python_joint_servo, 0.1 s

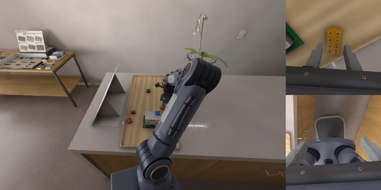R joints -41 18 1 61 -17 114 36, 369 -77 444, 0 0 -100, 0 -100 0, 110. L joints 6 31 -67 98 25 52 48, 284 558 65, 0 -1 -100, 81 59 -1, 42. Torso joints 583. Base. Head 76 44. Camera -7 81 680, 17 70 -70, 97 -24 0
right.servo_j([-0.716, 0.311, 0.012, 1.057, -0.289, 1.996, 0.637])
right.gripper.move(0.110)
left.servo_j([0.102, 0.533, -1.174, 1.709, 0.439, 0.913, 0.840])
left.gripper.move(0.042)
torso.move(0.583)
base.move(0.000, 0.000, 0.000)
head.move(1.326, 0.769)

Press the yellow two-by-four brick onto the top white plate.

left.servo_j([0.111, 0.545, -1.168, 1.708, 0.452, 0.908, 0.858])
